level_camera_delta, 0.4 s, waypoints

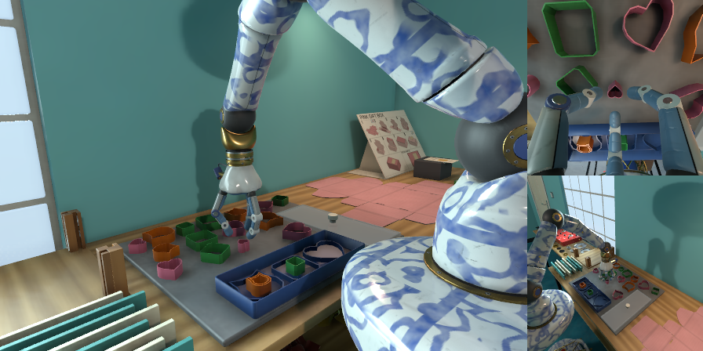R -55 289 715, 0 100 -1, 99 0 15, 41, tips 0 -29 146, 25 14 146, -25 14 146. Base. Camera 354, -1 23 97, 100 3 0

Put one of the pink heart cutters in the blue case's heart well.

R497512502500500500492t500504500i496498500m504498500
